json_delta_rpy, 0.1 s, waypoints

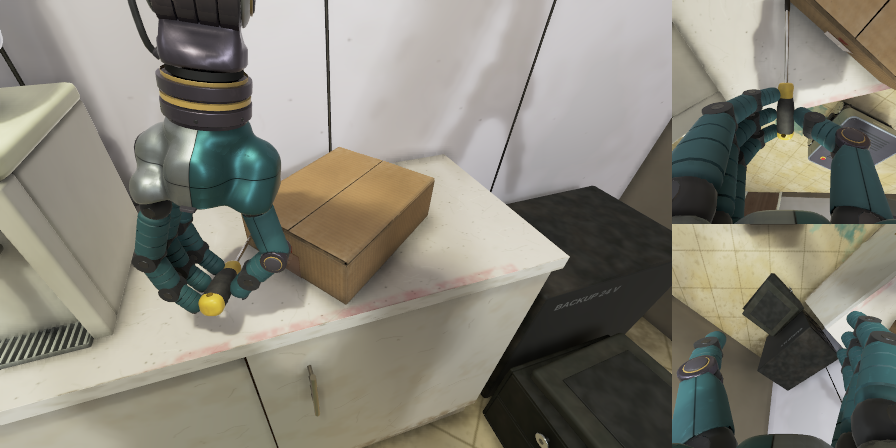R 749 82 294, 0 0 -100, 0 100 0, 202, tips 0 -119 232, 37 116 235, 0 116 235, -37 116 235. L 457 746 102, -13 13 -98, 39 -90 -17, 26, tips 0 30 231, 37 -18 234, 0 -24 234, -37 -20 234. Camera 264 451 449, 68 37 -63, 47 -88 -1

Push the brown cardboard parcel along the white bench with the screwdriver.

{"right": {"position": {"x": 0.3, "y": 0.3, "z": -0.1}}, "left": {"position": {"x": 18.4, "y": 1.6, "z": 0.5}, "rotation": {"roll": 0.4, "pitch": -0.5, "yaw": -2.2}, "grip": 0.06, "thumb": {"thumb_x": 0.0, "thumb_y": -24.5, "thumb_z": -9.3}, "index": {"index_x": 0.0, "index_y": 14.8, "index_z": -6.4}, "middle": {"middle_x": 0.0, "middle_y": 11.1, "middle_z": -3.6}, "ring": {"ring_x": 0.0, "ring_y": 11.1, "ring_z": -4.0}}}
